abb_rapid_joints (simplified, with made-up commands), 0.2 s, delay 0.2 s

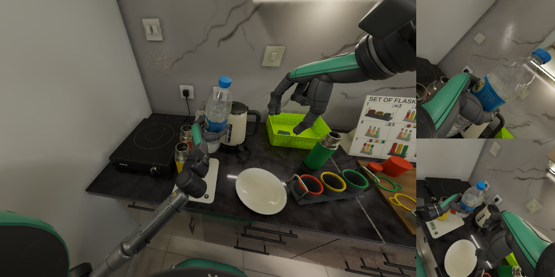R joints 86 60 -51 131 87 -84 42, 372 -107 385, 2 10 -100, 87 49 6, 53, tips 15 13 124, 23 81 126, 6 81 126, -10 40 66, -21 39 59. L joints 0 17 -35 128 -60 -43 140, 482 45 282, 79 -61 1, -59 -77 -23, 56, tips 15 -14 124, 20 -91 128, 4 -78 126, -12 -84 122, -28 -86 109. Torso joints 348. Base. Head 10 40. Camera 100 15 552, 73 13 -67, 17 -99 -1
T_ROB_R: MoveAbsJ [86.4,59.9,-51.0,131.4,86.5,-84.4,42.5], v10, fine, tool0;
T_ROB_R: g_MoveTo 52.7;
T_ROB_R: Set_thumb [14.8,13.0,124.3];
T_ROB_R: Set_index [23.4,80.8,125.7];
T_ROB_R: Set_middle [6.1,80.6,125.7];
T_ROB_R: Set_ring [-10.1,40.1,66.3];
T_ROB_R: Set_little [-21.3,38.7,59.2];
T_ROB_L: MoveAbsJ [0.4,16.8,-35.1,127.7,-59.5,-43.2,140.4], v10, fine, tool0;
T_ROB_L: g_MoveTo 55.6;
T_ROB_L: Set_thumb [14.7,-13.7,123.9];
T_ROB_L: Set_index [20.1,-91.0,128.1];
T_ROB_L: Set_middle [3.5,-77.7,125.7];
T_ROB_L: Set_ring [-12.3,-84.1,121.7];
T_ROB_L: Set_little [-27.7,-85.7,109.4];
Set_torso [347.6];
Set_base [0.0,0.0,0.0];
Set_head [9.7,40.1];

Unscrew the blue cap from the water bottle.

T_ROB_R: MoveAbsJ [90.8,53.7,-53.9,132.9,78.1,-90.6,66.0], v150, fine, tool0;
T_ROB_R: g_MoveTo 52.4;
T_ROB_R: Set_thumb [14.6,12.8,124.3];
T_ROB_R: Set_middle [6.1,79.9,125.6];
T_ROB_R: Set_ring [-10.2,39.5,65.9];
T_ROB_R: Set_little [-21.2,38.9,58.8];
T_ROB_L: MoveAbsJ [-2.8,21.3,-37.1,126.3,-76.0,-37.9,148.5], v100, fine, tool0;
T_ROB_L: g_MoveTo 40.3;
T_ROB_L: Set_thumb [20.0,-48.3,116.7];
T_ROB_L: Set_index [20.2,-81.5,129.0];
T_ROB_L: Set_middle [4.2,-62.8,122.2];
T_ROB_L: Set_ring [-12.2,-84.7,121.7];
T_ROB_L: Set_little [-27.8,-85.7,109.4];
